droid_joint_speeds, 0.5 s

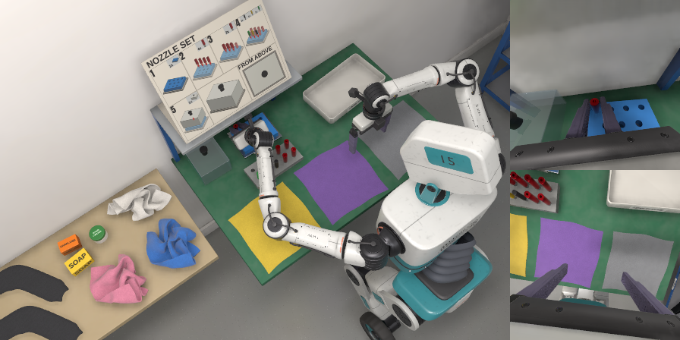R joints 128 16 -93 92 -53 97 -103, 371 -24 175, 0 0 -100, 0 -100 0, 128. L joints 82 38 -70 71 51 -60 36, 764 280 64, 77 0 -64, 0 -100 0, 25. Torso joints 195. Base. Camera -244 720 1763, 42 -20 -88, -58 -81 -9

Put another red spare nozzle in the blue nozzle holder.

[0.00, 0.00, 0.00, 0.00, 0.00, 0.00, 0.00, 0.00, 0.03, 0.01, 0.02, 0.04, 0.02, -0.05, 0.00, 0.81, 0.000, 0.000, 0.000, 0.000]
